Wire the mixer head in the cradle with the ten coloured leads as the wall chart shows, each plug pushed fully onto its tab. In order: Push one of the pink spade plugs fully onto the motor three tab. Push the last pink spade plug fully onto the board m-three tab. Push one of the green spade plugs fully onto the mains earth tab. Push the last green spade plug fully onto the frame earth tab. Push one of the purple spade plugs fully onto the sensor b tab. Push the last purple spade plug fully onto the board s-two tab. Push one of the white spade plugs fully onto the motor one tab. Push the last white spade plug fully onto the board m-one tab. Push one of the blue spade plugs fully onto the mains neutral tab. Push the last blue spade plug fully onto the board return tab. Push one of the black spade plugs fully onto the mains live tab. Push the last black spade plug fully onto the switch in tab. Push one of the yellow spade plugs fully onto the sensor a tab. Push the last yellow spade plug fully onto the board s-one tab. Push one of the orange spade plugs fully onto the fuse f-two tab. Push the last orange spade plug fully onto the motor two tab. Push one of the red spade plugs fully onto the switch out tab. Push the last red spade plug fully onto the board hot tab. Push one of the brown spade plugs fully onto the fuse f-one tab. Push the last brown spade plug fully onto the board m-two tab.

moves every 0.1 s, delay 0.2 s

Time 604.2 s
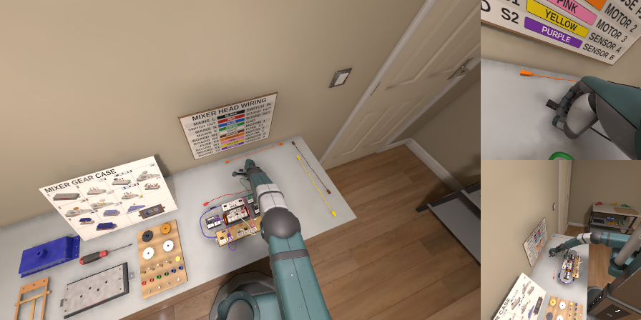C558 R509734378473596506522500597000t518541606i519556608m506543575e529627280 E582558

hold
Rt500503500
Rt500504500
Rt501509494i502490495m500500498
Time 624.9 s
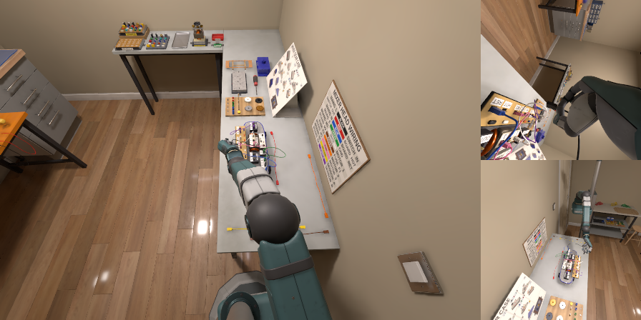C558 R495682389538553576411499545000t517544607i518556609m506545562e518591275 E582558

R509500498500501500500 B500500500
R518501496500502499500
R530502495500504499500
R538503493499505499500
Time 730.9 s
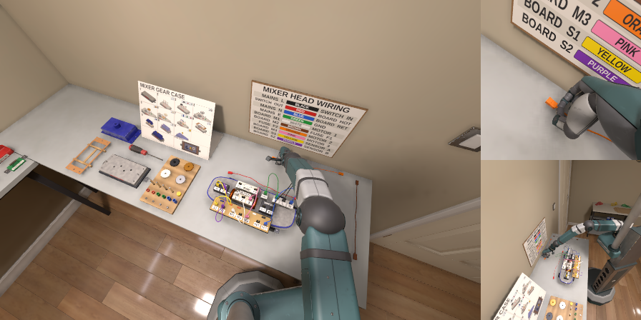C558 R552711383480598508536500593000t518541606i519551608m507544563e548609280 E582558

R504476498t501514491i503486489m500501498
R504479498t501513492i503487491m500501499
R503483498
R502487499m500500501
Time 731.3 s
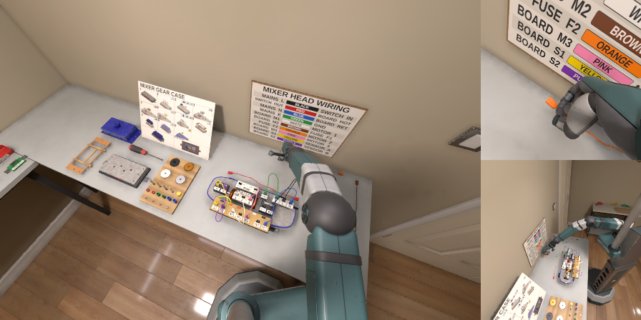C558 R553701382480598508537500593000t518541606i519551608m507545561e548599279 E582558

R502490500
R501495499
hold
hold
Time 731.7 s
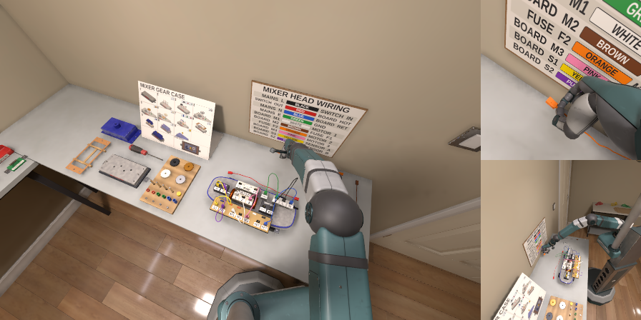C558 R554696382481598508537500593000t518541606i519551609m507546562e549594278 E582558

hold
R497507500501502502500m500500501
R494516500502504504500
R491526501502506506500
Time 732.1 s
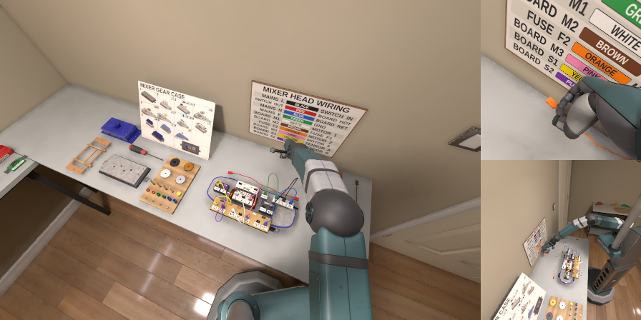C558 R554696382481598508538500593000t518541606i519551609m507546562e549594278 E582558

R491530501503506506500
R493529500502505504500
R496525499501503503500
R499519500501501501500
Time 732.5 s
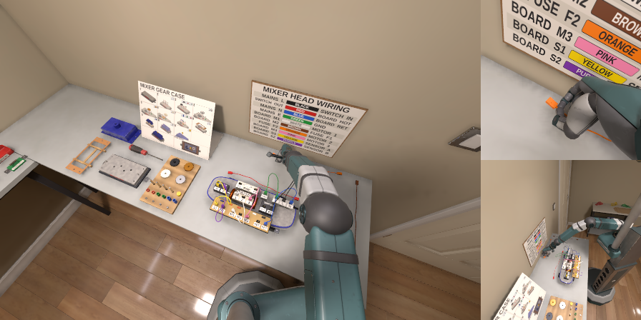C558 R550707382474596513545500589000t518541606i519551609m507545563e548601280 E582558

R500513500
R500506500t501508494i502492493m500500502
Rt500499498i500502497m500498507
Rt500493500i499509499m500499507
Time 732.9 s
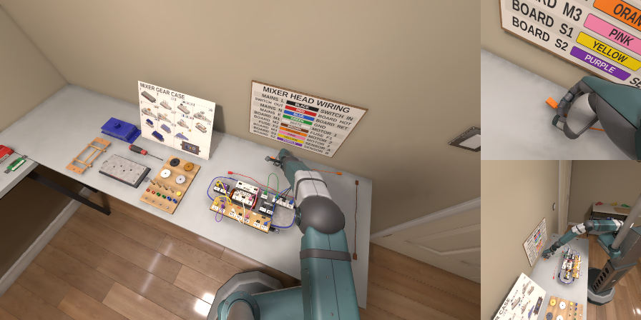C558 R549714382473595514546500589000t518541606i519551609m507545563e547608280 E582558

Rt500493500i499509500m500499508
Ri499508501
Ri500503501m500499504
Rm500500502
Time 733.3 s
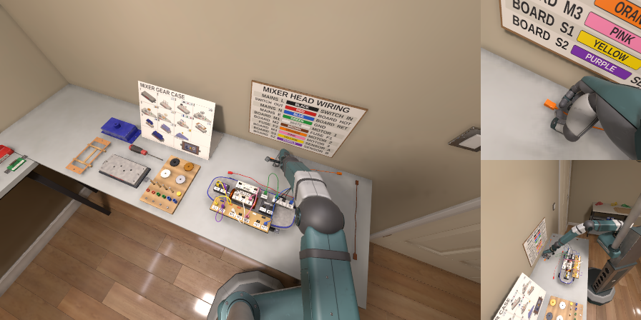C558 R549714382473595514546500589002t518534606i518560607m507544571e547609280 E582558

hold
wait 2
R500501500
R500502500
hold
